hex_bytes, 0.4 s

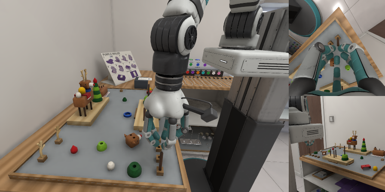R 55 245 286, 0 100 0, -99 0 13, 21, tips 0 -18 146, 17 -6 147, 11 15 146, -10 15 147, -17 -5 147. Base. Camera 1249, 1 39 92, 100 -3 0

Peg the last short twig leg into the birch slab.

83F7EC8BE80280380DDE4800800800800800800800800800800800800800800800800800800
